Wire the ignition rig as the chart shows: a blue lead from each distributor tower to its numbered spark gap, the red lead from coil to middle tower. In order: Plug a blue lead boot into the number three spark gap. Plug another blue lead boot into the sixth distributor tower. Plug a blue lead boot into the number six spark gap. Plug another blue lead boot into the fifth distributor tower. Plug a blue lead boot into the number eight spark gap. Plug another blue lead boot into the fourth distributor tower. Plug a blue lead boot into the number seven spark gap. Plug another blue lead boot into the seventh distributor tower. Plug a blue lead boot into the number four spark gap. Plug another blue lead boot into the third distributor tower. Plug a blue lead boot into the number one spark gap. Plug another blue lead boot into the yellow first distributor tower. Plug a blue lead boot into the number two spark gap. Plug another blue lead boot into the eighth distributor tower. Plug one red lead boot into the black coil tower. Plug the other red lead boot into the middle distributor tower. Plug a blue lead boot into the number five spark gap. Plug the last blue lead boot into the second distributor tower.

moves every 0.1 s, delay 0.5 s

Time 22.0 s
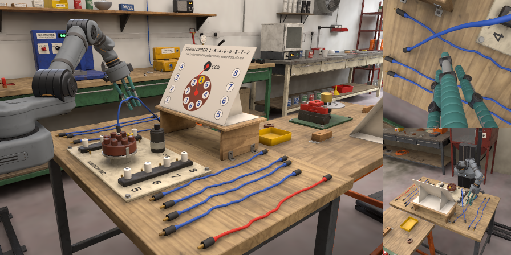C516 R436578617538592510518503402033e405495552

hold
hold
hold
R500505505498500498500
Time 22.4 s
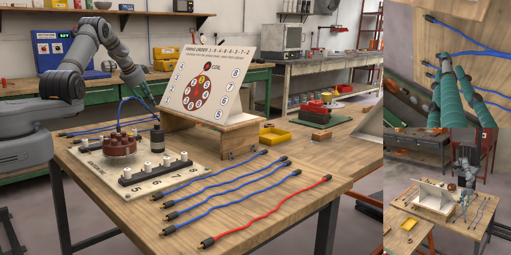C516 R452580625536585538510537408033e418494543

R500511512496499496500
R497518519495498494500
R497521521494498493500
R498521522493498493500
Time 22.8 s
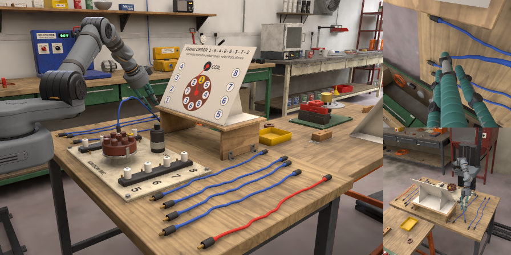C516 R454580627535583543509543410033e420495541

R500521522493498493500
R503522520495499494500
R506520516497499495500
R507517510
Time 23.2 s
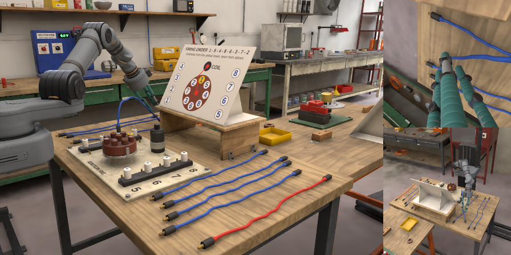C516 R454584631538584539513538408033e418500548

R507514507
R506509505500500499500
R503505503500500499467
R501502502
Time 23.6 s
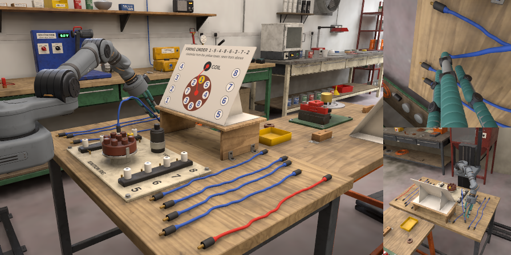C516 R454594640544584532518527405033e412514561

R501502500
hold
R501501501
hold
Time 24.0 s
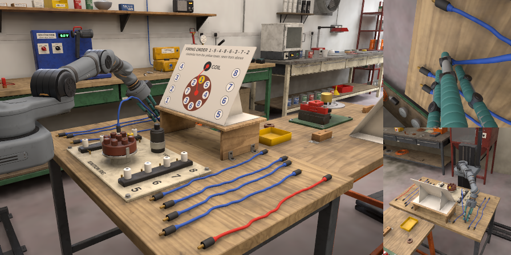C516 R457600643546583531519524405033e412524565

R500501500
hold
R500500500
R500498500
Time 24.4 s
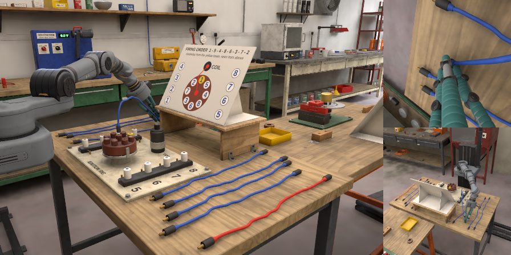C516 R457601644547583531519525405020e411525565

R500495500
R500490500
R500486500
R500483500
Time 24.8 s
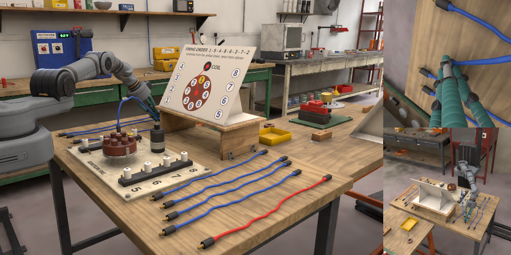C516 R457601644547583531519525405020e411525565

R499483499
R499485500
R500488500
hold
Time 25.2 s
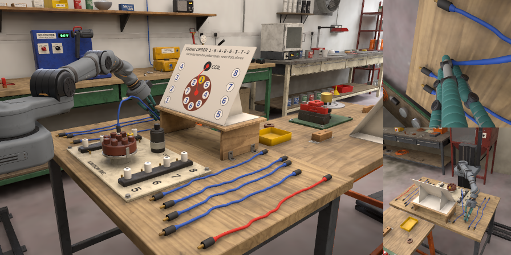C516 R457599644547583531519525405019e411523565

R500498500
hold
hold
hold
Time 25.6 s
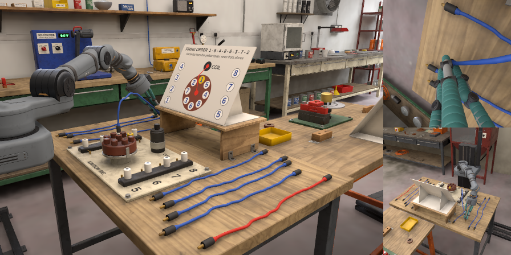C516 R457592644547583531519525405019e411519564

hold
hold
hold
hold
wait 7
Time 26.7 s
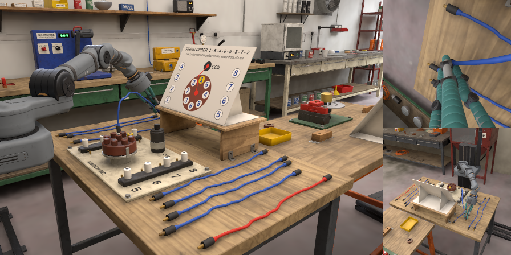C516 R457590644547583531519525405019e411518564

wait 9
R495497485500503505500
R489493468500508511500
R484488452499512516500
R479487443498515519500
R477487440497516520500
R478487439495517520500
R480487438494518520500
R482487437493519519500
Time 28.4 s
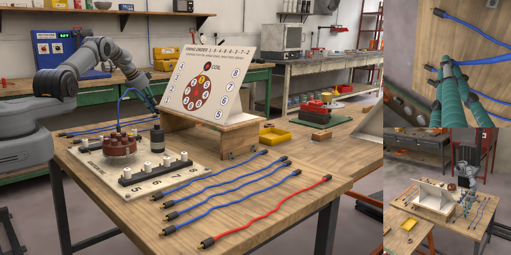C516 R454588635541587528509527404019e413511560

R486486437492519518500
R490486437491518518500
R494486436490518518500
R499486436489519517500
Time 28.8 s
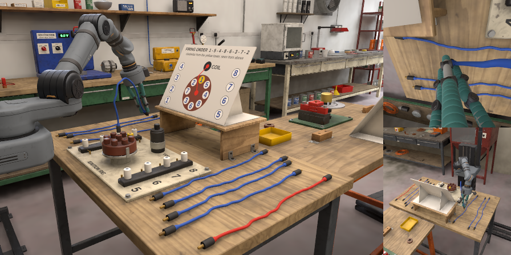C516 R445582610521596517479522405019e418492544

R504485437488519516500
R507485438487518515500
R510485438486518514500
R511485437485517513500
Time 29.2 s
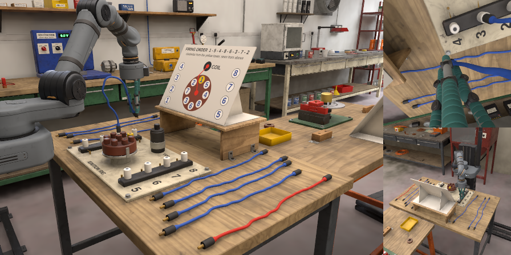C516 R440575582498600504450503414019e423481528

R511486437484516513500
R506488439484515512500
R490495446486512511500
R474502456488507510500
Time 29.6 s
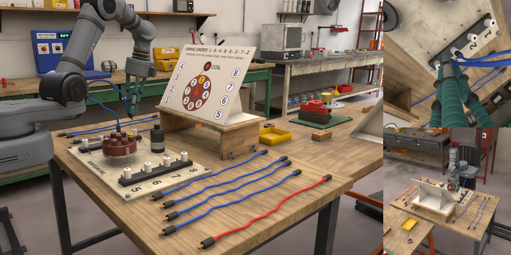C516 R443569555476597491430476432019e431476515

R467506469492503507500
R469509481496500505500e494496492
R478509489
R488507494
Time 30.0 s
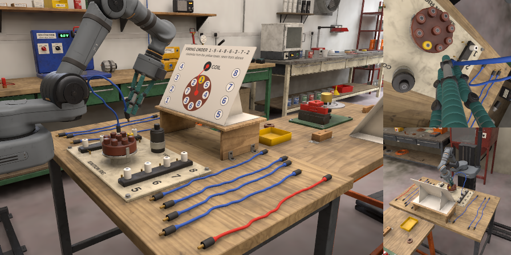C516 R446563529456587480423452458019e440475505

R495504498
hold
R500500500
hold
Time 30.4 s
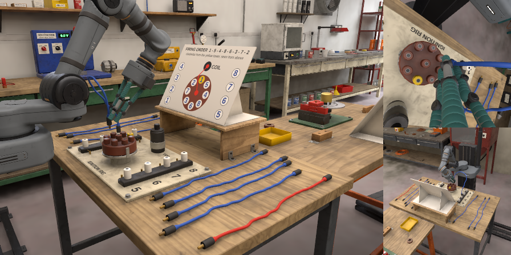C516 R433566516447581474427441466019e439473500

hold
hold
hold
R501502499
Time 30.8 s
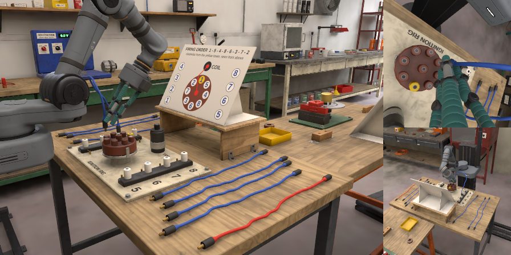C516 R431568515447580474427441466019e438473499

R501503499
R501505500
R500506500
R500507500
R500506500
R500506500
R500506500
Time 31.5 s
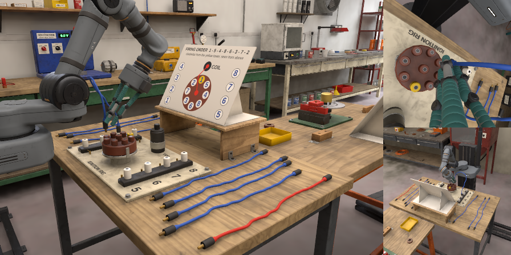C516 R431569515447580474427441466019e439473499

hold
hold
hold
hold
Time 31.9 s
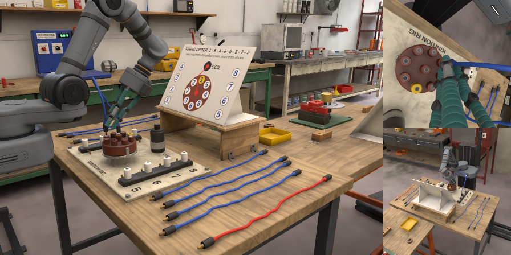C516 R431571515447580474427440466019e440474500

R500506500
R500510500
R500510499
R501511499500500499500
R501511499
R501511499
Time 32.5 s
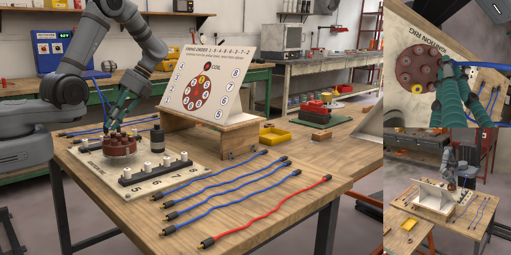C516 R431572515446580474427440467019e440474501

hold
hold
hold
hold
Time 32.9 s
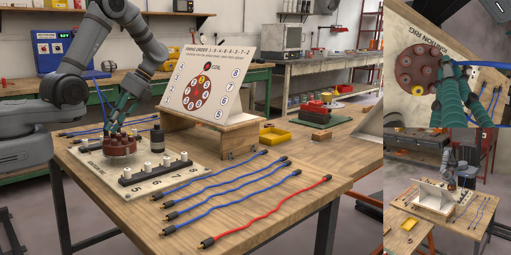C516 R431575515445580474427439467019e442476502

hold
hold
hold
hold
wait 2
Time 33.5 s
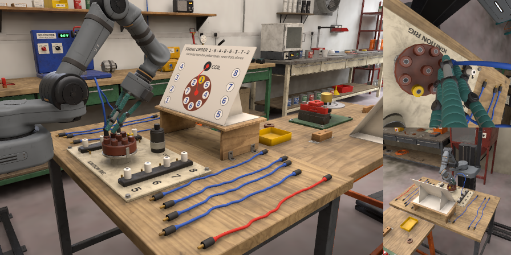C516 R431575515444579474428438468019e443477503

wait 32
R501511499501499495500
R501511499502498494500
R501509499
R501507498501499497510
R501507498500499497506
hold
hold
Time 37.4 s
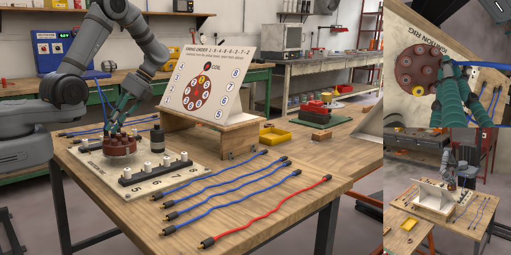C516 R431575515445579474427439468019e442476503

hold
R500502500
R500500500
hold
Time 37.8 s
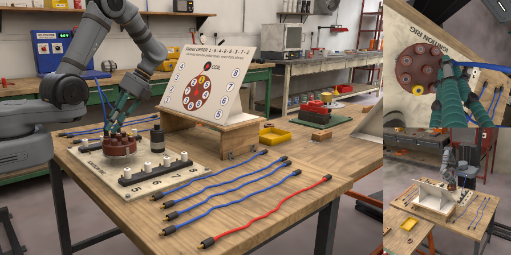C516 R431575515447581474426441467019e441475502

hold
R500500500
R501498500
R504493502
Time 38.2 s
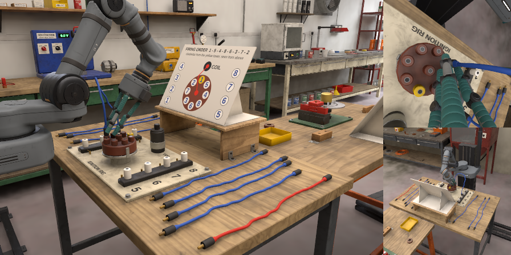C516 R431577515449582474425443466026e440475502

R509487504501500500510
R517478505502499500500
R525474501503497500500
R534484484505490502500
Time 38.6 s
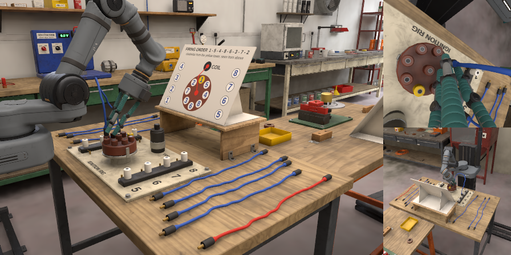C516 R431576515450582474425443466025e440475502

R541498465507483504500
R544507455508480506500
R543510453508480507500
R541511454507480507500
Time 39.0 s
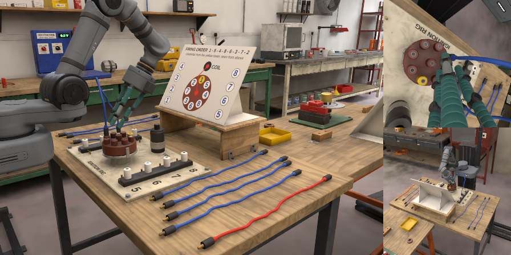C516 R437569517450583475425444463033e440474500

R542512453508480507500
R542512453508480507500
R542512452508480507500
R541513454508480507500
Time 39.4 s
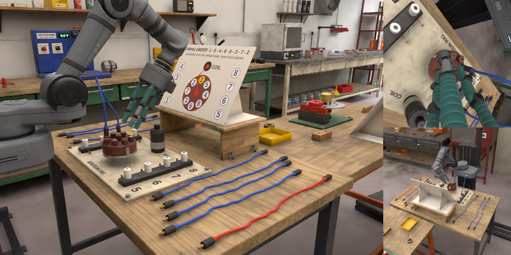C516 R455568502451583472441445441036e448476493

R541515454508479507500
R541517455508480508500
R540518456508480508500
R535519462507483507500
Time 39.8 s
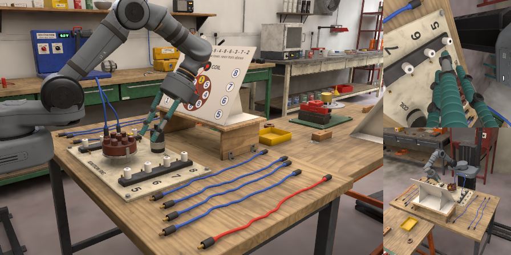C516 R473573482450580468469449420036e461483485

R528518470505486505500
R520514479503489503500
R514510486502492502500
R508505494501496501500
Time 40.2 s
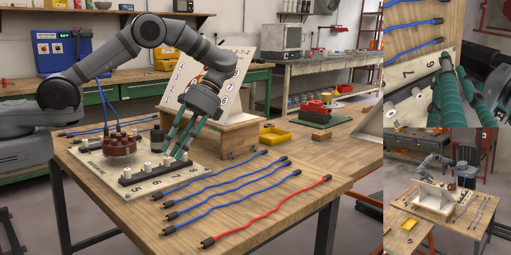C516 R491579462449578464500458409036e474495477

hold
R501500500
hold
R499501500
